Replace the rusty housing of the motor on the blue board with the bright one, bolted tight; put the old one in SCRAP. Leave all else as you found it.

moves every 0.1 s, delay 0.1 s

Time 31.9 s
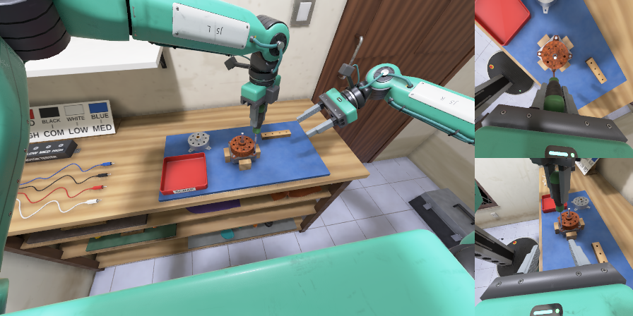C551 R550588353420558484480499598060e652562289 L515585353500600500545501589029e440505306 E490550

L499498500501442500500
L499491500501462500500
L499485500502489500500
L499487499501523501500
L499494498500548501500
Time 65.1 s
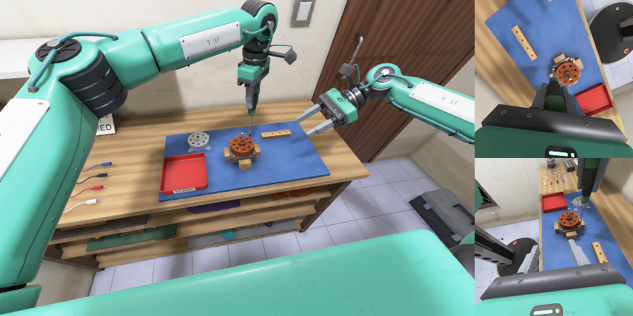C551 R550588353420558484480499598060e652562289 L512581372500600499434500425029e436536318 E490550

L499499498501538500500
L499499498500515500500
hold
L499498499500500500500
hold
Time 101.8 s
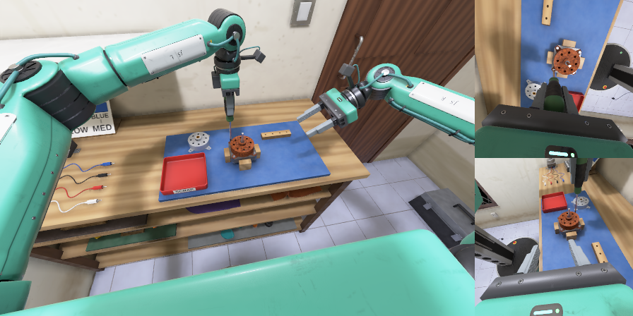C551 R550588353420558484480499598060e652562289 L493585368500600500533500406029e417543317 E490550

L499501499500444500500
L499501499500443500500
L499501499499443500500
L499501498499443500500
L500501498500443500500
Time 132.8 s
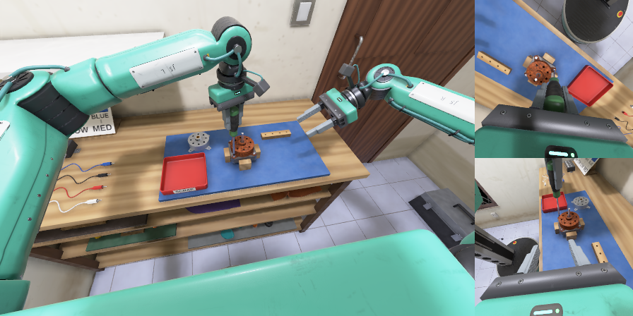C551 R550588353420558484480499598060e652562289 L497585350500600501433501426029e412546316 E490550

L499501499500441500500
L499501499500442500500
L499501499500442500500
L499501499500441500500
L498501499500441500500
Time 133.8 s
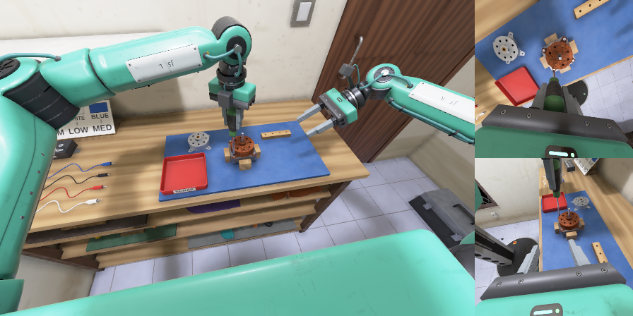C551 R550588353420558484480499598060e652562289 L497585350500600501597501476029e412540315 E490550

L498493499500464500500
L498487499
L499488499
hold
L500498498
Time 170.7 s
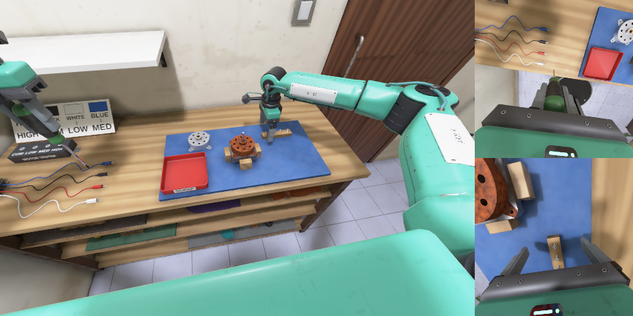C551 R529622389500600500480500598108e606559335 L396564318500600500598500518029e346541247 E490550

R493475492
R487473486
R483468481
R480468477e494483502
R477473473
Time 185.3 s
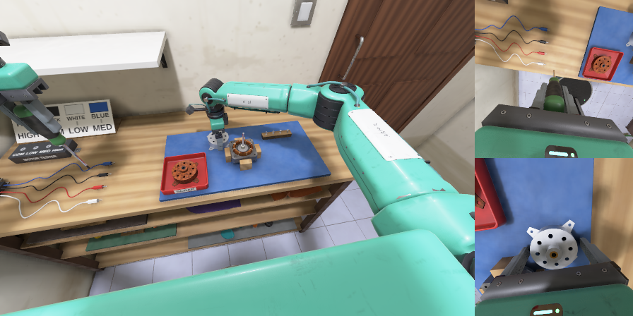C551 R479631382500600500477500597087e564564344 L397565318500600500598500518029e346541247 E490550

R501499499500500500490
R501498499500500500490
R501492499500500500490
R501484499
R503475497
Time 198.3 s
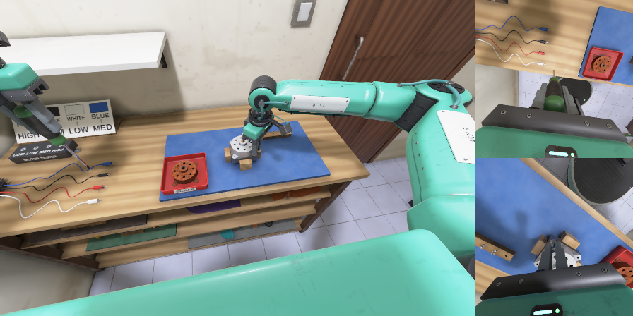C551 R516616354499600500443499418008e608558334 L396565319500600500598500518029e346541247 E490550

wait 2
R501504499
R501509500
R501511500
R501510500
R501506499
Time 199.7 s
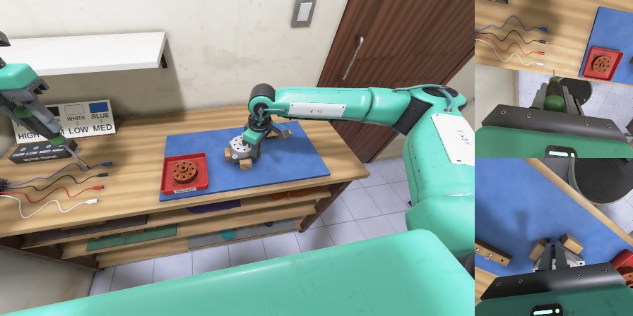C551 R517621354500600500443499418016e608560334 L396565319500600500598500518029e346541247 E490550

hold
hold
R501495499
R501488499
R500478499
R500470499
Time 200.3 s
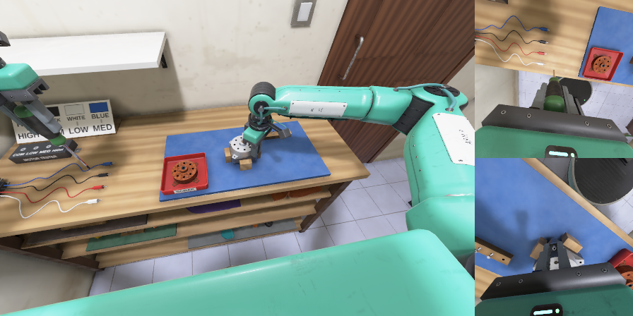C551 R517618354500600500443500418015e608558334 L396565319500600500598500518029e346541247 E490550

R504472505500503500500
R510484514500508500500e503490498
R517495525500514500500
R521500532500519500500
R524503536501522500500
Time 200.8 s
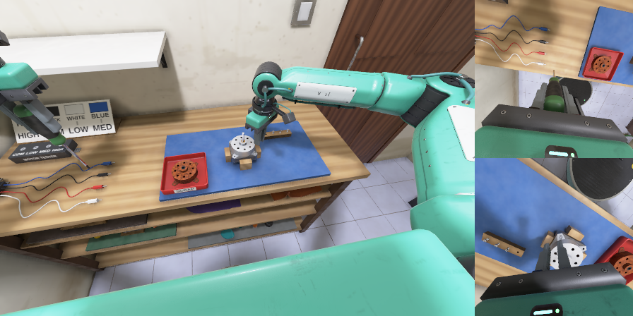C551 R521609361499600500432499427015e611554333 L396564319500600500598500518029e346541248 E490550

R525507537501523500500
R525511537501523500500
R524515537500523500500
R522517535500522499500
R519517530501520499500
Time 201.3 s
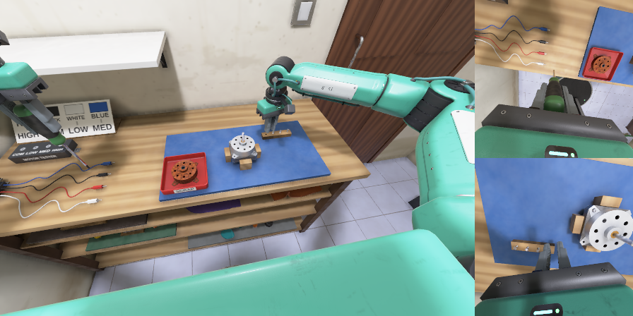C551 R533614381499600500408499460015e612557332 L396564319499600500598500518029e346541247 E490550

R515514522501515500500
R510511514501510500500
R506506508501506500500
hold
R501500500500500500500
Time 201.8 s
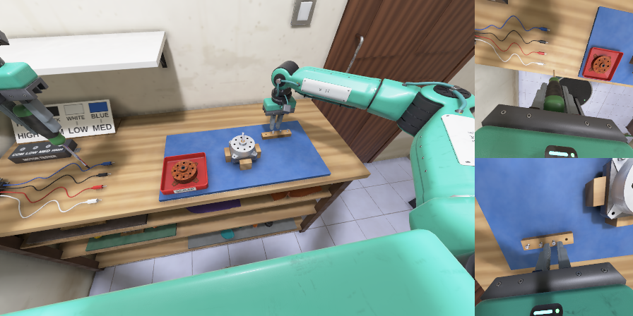C551 R538620391500600501402500481015e612559332 L396564318499600500598500518029e346541247 E490550

hold
hold
R500503499
R500508498
R500512498
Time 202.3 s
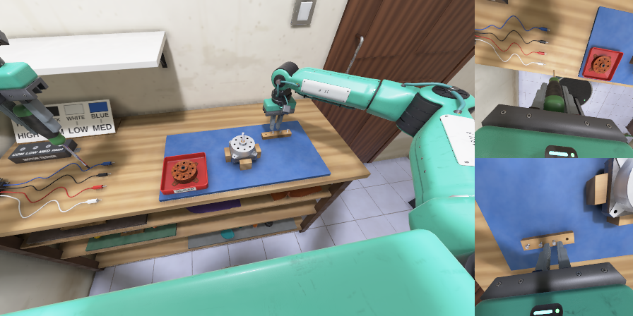C551 R538622391500600500402500480015e611560332 L396564319499600500598500518029e346541247 E490550

R500511499
R500509499
R500506499
R501503499
hold
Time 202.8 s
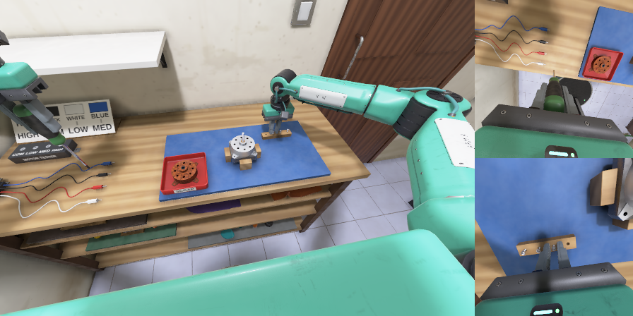C551 R538627390500600500402500480015e611562332 L396564319499600500598500518029e346541247 E490550

hold
hold
R500499499500500500485
hold
hold
hold
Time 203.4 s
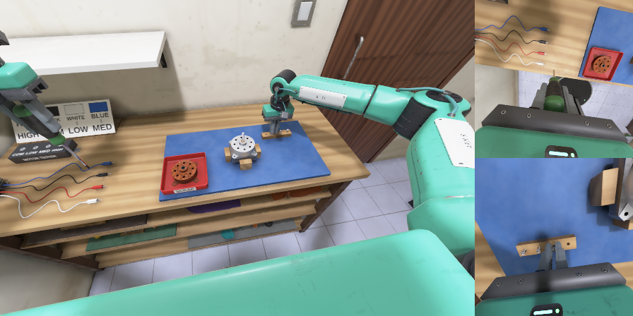C551 R538627390500600500402500480008e611562332 L396564319499600500598500518029e346541247 E490550

R501497499
R501493499
R501488499
R500484499e500491500
R500479499
R500476500
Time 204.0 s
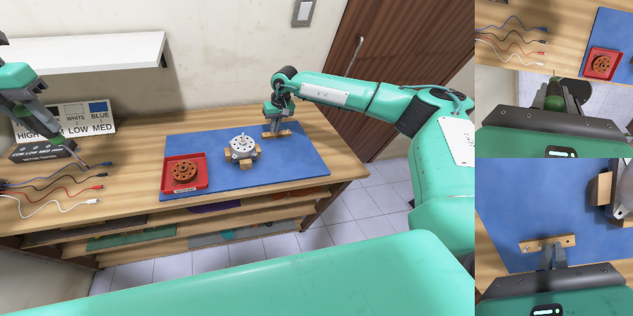C551 R538622390500600500402500480008e611559332 L396564319499600500598500518029e346541247 E490550

R497478494500503500500
R491481484500507500500
R484483472500512500500
R479482463500515500500
R476481459500517500500
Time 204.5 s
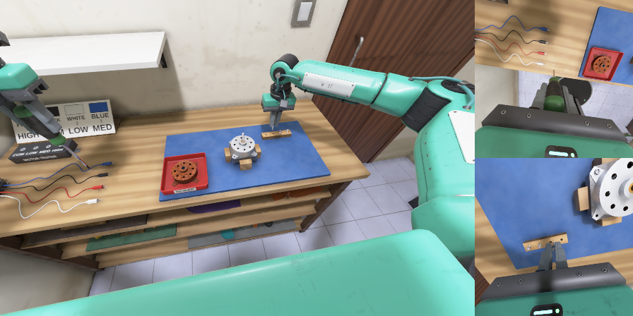C551 R533612383500600501400500492008e612555332 L396565318499600500598500518029e346541247 E490550

R475483457500518500500
R474487456499519501500
R473492455499519501500e490492505
R471495458499519500500e485494508
R467498465500518500500e479496511
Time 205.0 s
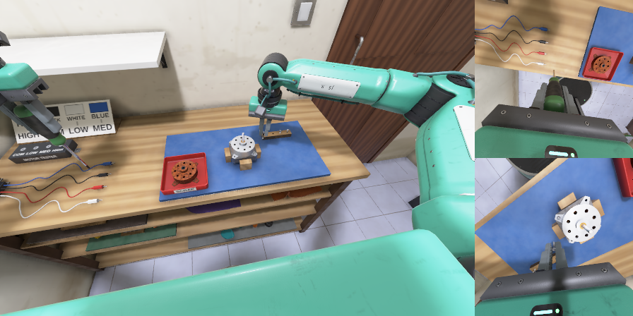C551 R520605360500600501403500525008e609551334 L396565319499600500598500518029e346541247 E490550

R462499474500518501500
R458501484500518501500
R461503492500515500500
R470506496500511500500
R482508498500507501500
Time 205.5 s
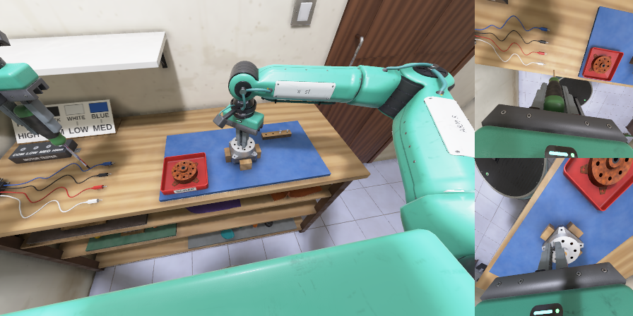C551 R501606350501600500415500552008e592551340 L397565319500600500598500518029e346541247 E490550

R493509499
R499507499
R501503499
hold
hold
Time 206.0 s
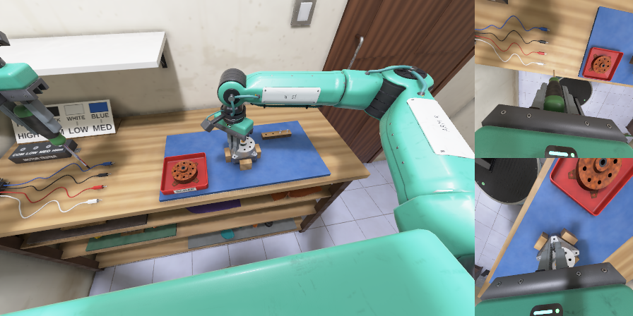C551 R497610350500600500417500556008e590553341 L397565319500600500598500518029e346541247 E490550

hold
R501506499
R501512500500501499500
R501512500
R501507499500500500500
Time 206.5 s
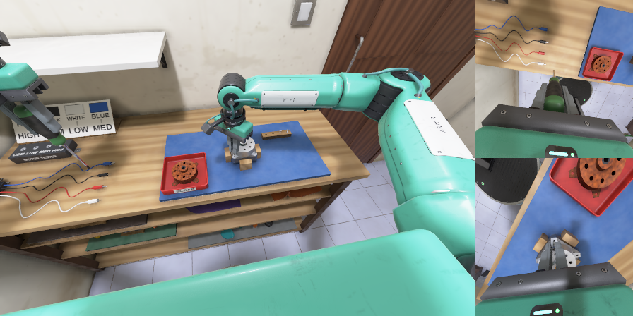C551 R497614350501600500418501557008e590555341 L396565319500600500598500518029e346541247 E490550

R501503499
R501502499
R501502499
R501502499
R501501499
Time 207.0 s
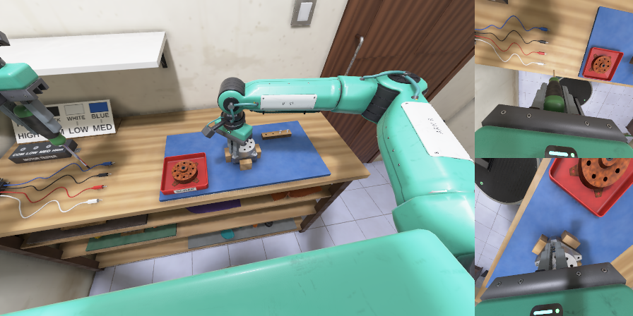C551 R497615350500600500417500556008e590556341 L396565319500600500598500518029e346541247 E490550

hold
hold
R501504499
R501509499
R501512499
R501511499
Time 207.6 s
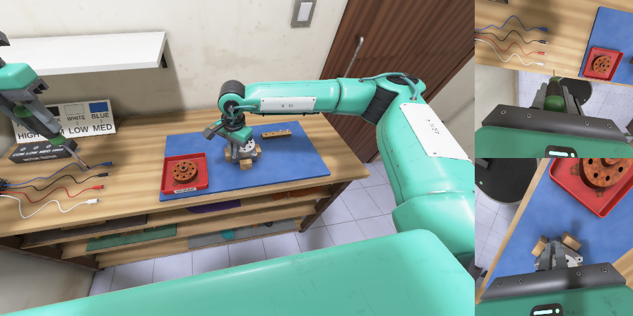C551 R497618350500600500417500556008e590558341 L396565319500600500598500518029e346541247 E490550

hold
hold
R501499499
hold
R501500499500500500510
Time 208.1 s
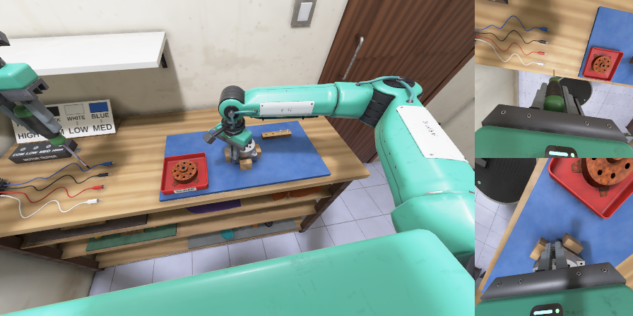C551 R497621350500600500417500556008e590559341 L397565319500600500598500518029e346541247 E490550

R501499499500500500507
hold
hold
R501498500
R501492500
R501483499
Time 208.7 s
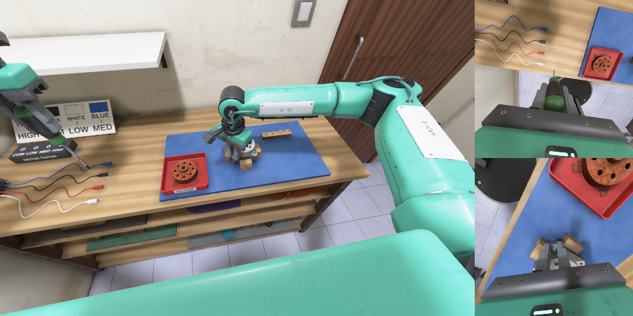C551 R497620350500600500417500556015e590558341 L396565319500600500598500518029e346541247 E490550

R501473499
R503469499500501500500
R514478500500504500500e512488496
R527490500500508500500e523493492
R539497504500512500500e535497487
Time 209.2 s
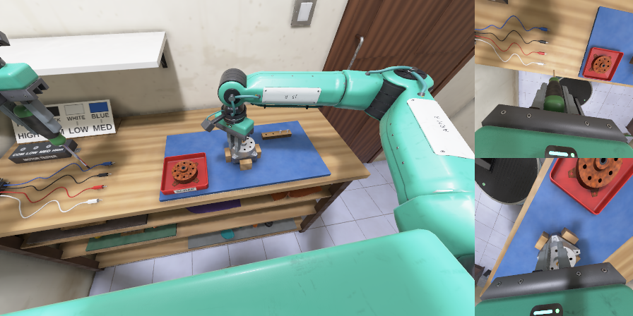C551 R501609350500600500420500559015e595552340 L397565319500600500598500518029e346541247 E490550

R544498508500514500500 Le501499502
R543498517500516500500
R539498526500516500500
R536502533500516500500
R533504538500516500500
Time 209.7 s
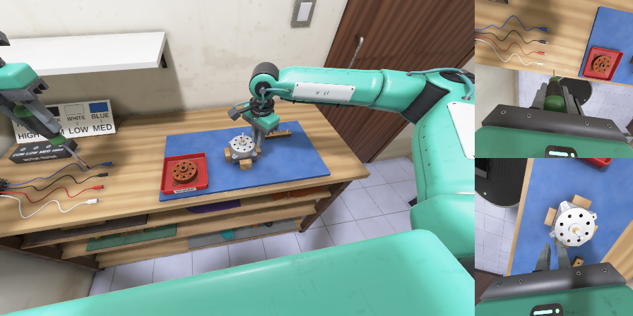C551 R521608359500600500438500579015e611552333 L396565319499600500598500518029e346541247 E490550

R531508539500516500500
R531512539501516500500
R531514539501516500500
R530515538501516500500
R527515534500515499500
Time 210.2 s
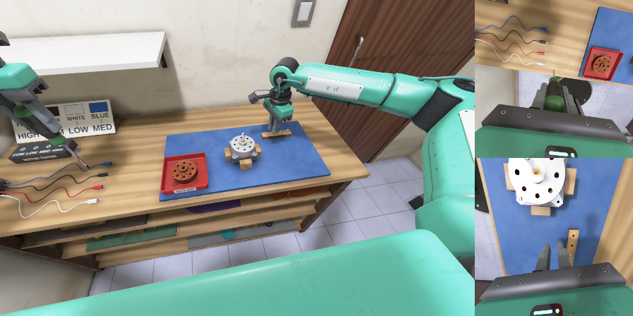C551 R536614380500600500463500593015e615556330 L396564319499600500598500518029e346541247 E490550

R524514529500513499500
R517511521501509500500
R511509513501505500500
R505504505
hold
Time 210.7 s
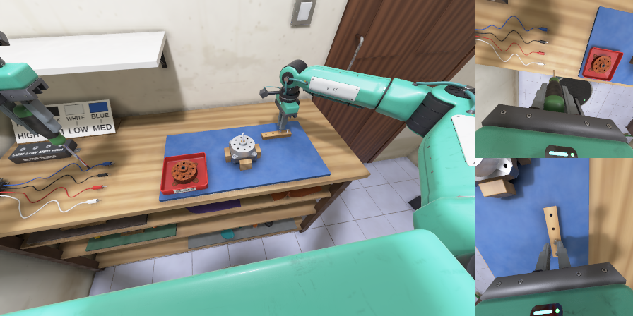C551 R545620392500600500480500598015e615559330 L396564319499600500598500518029e346541247 E490550

hold
R501499499
R501499499
R500502499500501500500
R499506499
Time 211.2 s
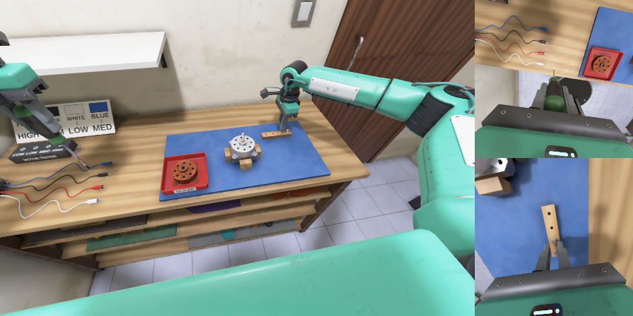C551 R546620393500600500480500598015e615559330 L396564319499600500598500518029e346541247 E490550

R499510499
R499512499
R500511499
R500508499
R501504499
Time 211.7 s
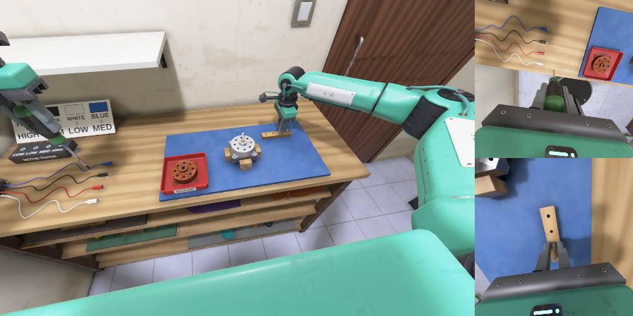C551 R545626393500600500481500598015e614561331 L396564319499600500598500518029e346541247 E490550

hold
hold
R500499499
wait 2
R500499499501500500485
hold
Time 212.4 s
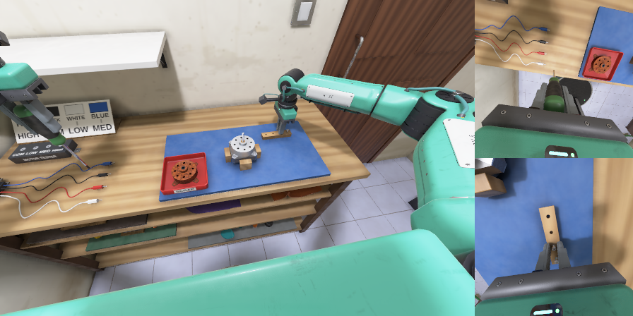C551 R545627393500600500481500598008e614561331 L396564319499600500598500518029e346541247 E490550

hold
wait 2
R501495500
R501491499
R500485499
R500481499
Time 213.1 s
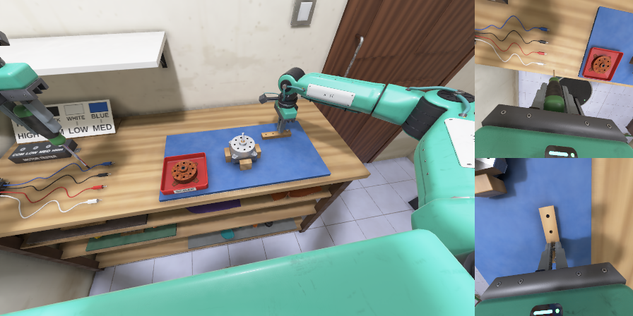C551 R545625393500600501481499598008e615560330 L396564319499600500598500518029e346541247 E490550

R500478499
R499477498499501500500e498489502
R488480495500506500500e493489504
R474484491500511500500
R461486486500516500500
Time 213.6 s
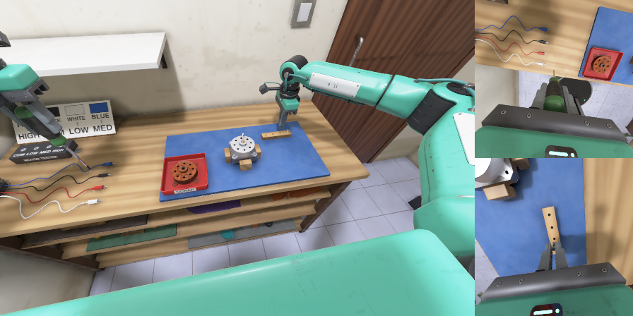C551 R542615391500600500486500599008e612556332 L396565319499600500598501518029e345541247 E490550

R454483484500520500500
R450483482500521500500
R449484481500521500500
R449487481500522501500
R450491481500522501500e464492513
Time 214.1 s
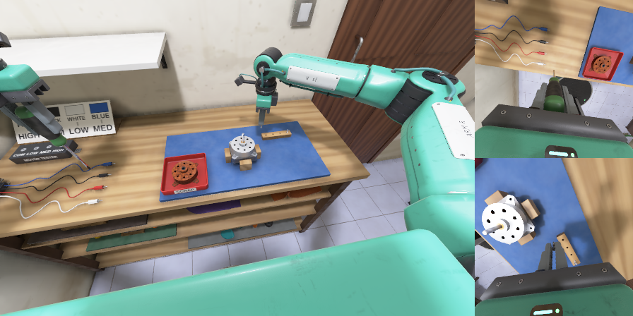C551 R517607382501600500522500598008e598553339 L396565319499600500598500518029e346541247 E490550

R452495479500521501500e466495511
R456499477501520500500e466498510
R467504478500517500500e474501507
R478507482500512500500e484504504
R490509489500506501500e492505502
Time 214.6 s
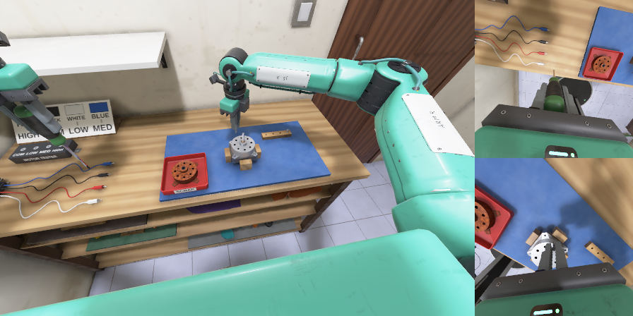C551 R496607372501600500553500585008e584551342 L397565319500600500598500518029e346541247 E490550

R497509495500502501500e497505501
R500506498e497504501
Re497503501
hold
hold
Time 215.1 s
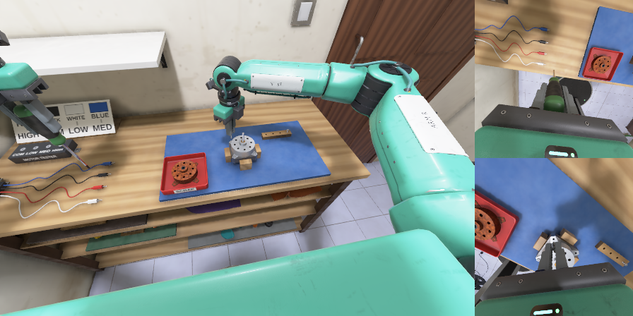C551 R493610370500600500556500583008e583552343 L397565318500600500598500518029e346541247 E490550

R502506499
R502512499
R501511499
R501506499500501500500
R501504499
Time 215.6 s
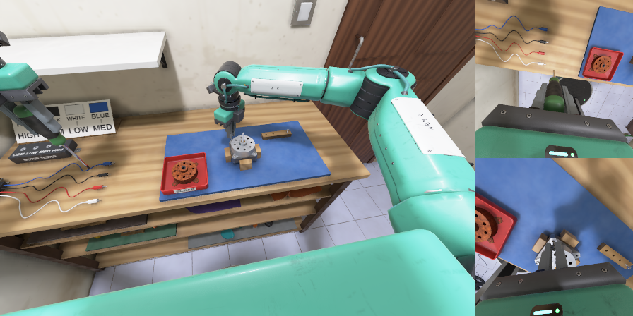C551 R493614370500600500556500583008e583554343 L397565319500600500598500518029e346541247 E490550

R501503499
R501502499
R501502499
hold
hold
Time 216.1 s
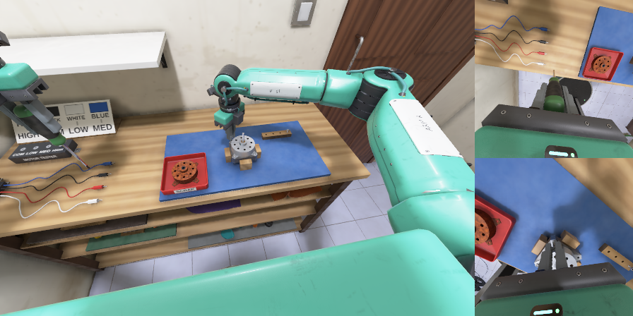C551 R494616369500600500557500582008e583555343 L397565319500600500598500518029e346541247 E490550

hold
R501504499
R501509499
R501512499
R501510500
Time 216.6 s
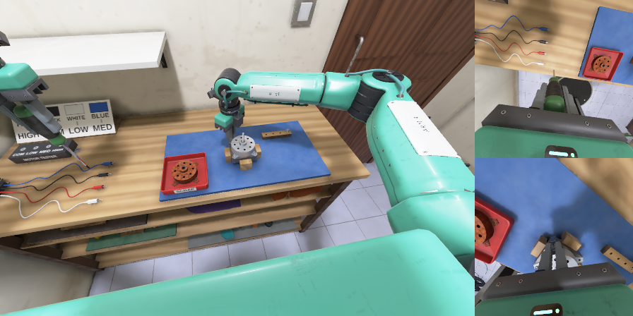C551 R494619369500600500557500582008e583557343 L397565319500600500598500518029e346541247 E490550

R501506499
hold
hold
hold
hold
R502499499500500500510
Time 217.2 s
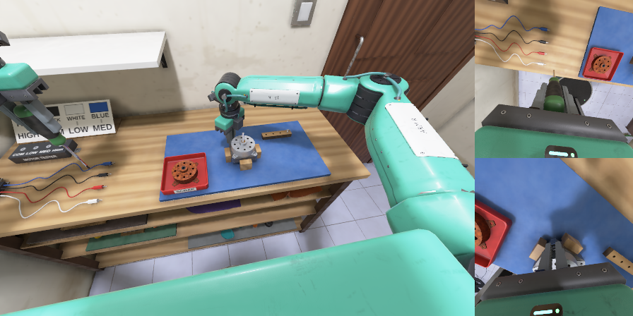C551 R493621369500600500557500582008e583558343 L397565318500600500598500518029e346541247 E490550

R501499499500500500507
hold
hold
R501497500
R501491500
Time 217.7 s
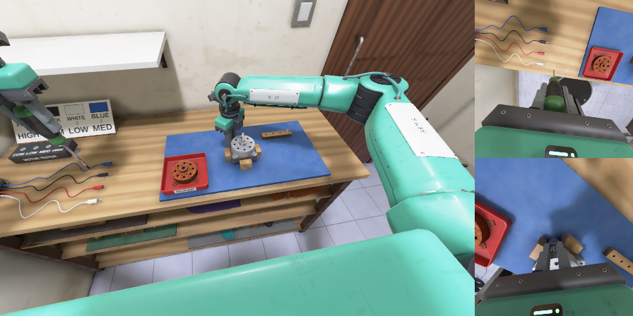C551 R494620370500600500557500582015e583558343 L397565319500600500598500518029e346541247 E490550

R501483499
R501474499
R503469501
R512477508501504500500
R524489516500510500500
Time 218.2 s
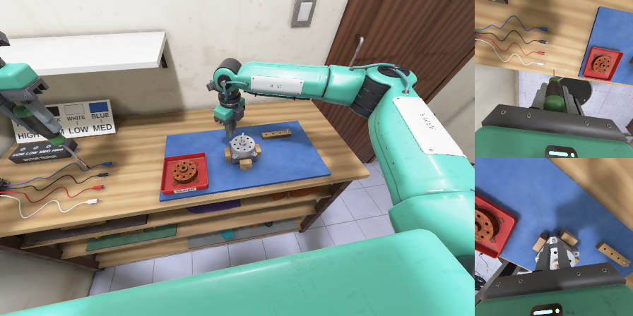C551 R495609371500600500558500581015e584552342 L397565319500600500598500518029e346541247 E490550

R538496522500514500500
R547498522500517500500
R552501520500518500500
R553505517500518500500
R553509517500519500500e531502487
